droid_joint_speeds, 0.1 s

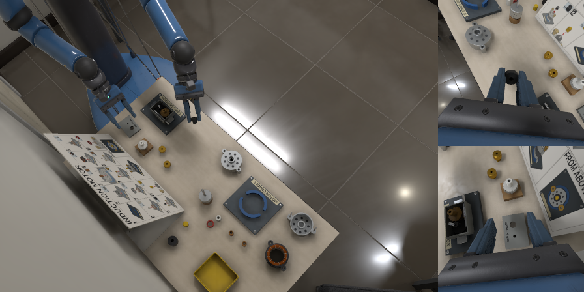R joints -5 -19 107 -12 -47 -162, 460 -219 865, 66 -10 -74, -15 -99 0, 58. L joints -20 24 63 22 -45 149, 667 -62 909, 54 -48 -69, -66 -75 -1, 23. Torso joints 771. Base. Camera 1221 -384 2146, -31 22 -92, 74 67 -9

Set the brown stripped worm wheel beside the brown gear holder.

[-0.47, 0.26, 0.11, -0.25, -0.40, 0.34, 0.70, 0.00, 0.01, -0.03, 0.01, 0.01, -0.01, 0.84, 0.000, 0.000, 0.000, 0.00]
